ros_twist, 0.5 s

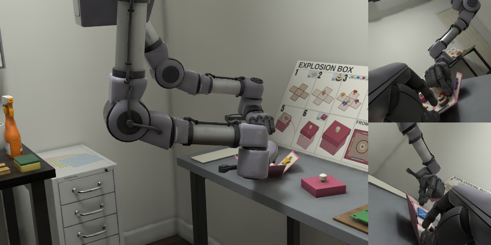R 366 -27 18, 33 55 -76, 39 65 65, 0, tips 16 40 123, 21 58 125, 5 43 74, -11 40 66, -27 38 60. L 413 82 45, -14 -63 -76, 15 75 -65, 0, tips 15 -35 125, 21 -58 126, 5 -43 75, -11 -40 66, -27 -38 60. Base. Camera -159 -1247 478, 24 94 -24, 96 -26 -5

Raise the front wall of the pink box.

right_twist: {linear: {x: 0.000, y: 0.000, z: -0.001}, angular: {x: 0.00, y: 0.00, z: 0.00}}
right_gripper: {position: 0.003}
right_thumb: {thumb_x: -0.001, thumb_y: -0.006, thumb_z: 0.001}
right_index: {index_x: 0.000, index_y: 0.000, index_z: 0.000}
right_middle: {middle_x: 0.000, middle_y: 0.000, middle_z: 0.000}
right_ring: {ring_x: 0.000, ring_y: 0.000, ring_z: 0.000}
right_little: {little_x: 0.000, little_y: 0.000, little_z: 0.000}
left_twist: {linear: {x: -0.008, y: -0.040, z: 0.031}, angular: {x: 0.00, y: 0.00, z: 0.00}}
left_gripper: {position: 0.000}
left_thumb: {thumb_x: 0.000, thumb_y: 0.000, thumb_z: 0.000}
left_index: {index_x: 0.000, index_y: 0.000, index_z: 0.000}
left_middle: {middle_x: 0.000, middle_y: 0.000, middle_z: 0.000}
left_ring: {ring_x: 0.000, ring_y: 0.000, ring_z: 0.000}
left_little: {little_x: 0.000, little_y: 0.000, little_z: 0.000}
cmd_vel: {linear: {x: 0.000, y: 0.000}, angular: {z: 0.000}}
